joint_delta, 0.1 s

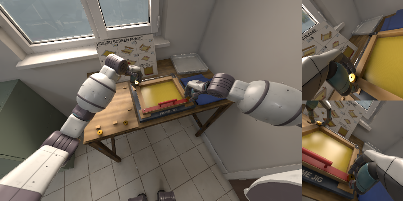R joints 47 70 -44 128 36 -63 54, 585 -310 79, 0 0 -100, 100 6 0, 14, tips 18 40 152, 35 77 155, 9 72 153. L joints 59 20 -37 98 33 -78 11, 765 15 78, -1 -1 -100, -86 50 0, 38, tips 22 -30 153, 34 -85 154, 10 -91 156. Torso joints 485. Base. Head -8 54. Camera 185 -10 640, 59 -8 -80, -13 -99 0

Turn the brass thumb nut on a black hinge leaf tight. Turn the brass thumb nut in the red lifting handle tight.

R502495500502496489507486t518528489i495480492m499492496 L473445503526275397756496t500498500i500501500m499504498 B500500500
